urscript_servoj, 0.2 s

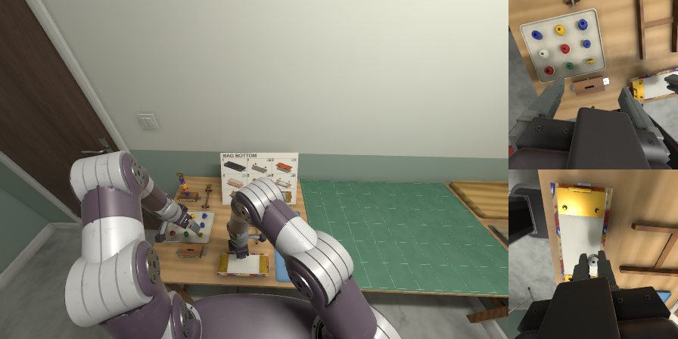R joints -42 50 19 95 -2 16 -62, 352 68 77, 0 -1 -100, 96 27 0, 18. L joints 23 18 36 105 43 16 -86, 416 296 189, 23 -10 -97, -38 -92 1, 94. Torso joints 806. Base. Camera 25 5 887, 72 2 -69, 3 -100 0
servoj([-0.7269, 0.8797, 0.3392, 1.6525, -0.0356, 0.2785, -1.0806]) # right
rq_move(207) # right
servoj([0.4007, 0.3180, 0.6205, 1.8270, 0.7450, 0.2711, -1.5050]) # left
rq_move(0) # left
set_torso([0.806])
set_base([0.000, 0.000, 0.0000])

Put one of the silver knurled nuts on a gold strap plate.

servoj([-0.8527, 0.9014, 0.3255, 1.6134, -0.0001, 0.3068, -0.9886]) # right
rq_move(255) # right
servoj([0.4003, 0.3175, 0.6211, 1.8268, 0.7463, 0.2713, -1.5058]) # left
set_base([0.000, 0.000, 0.0004])
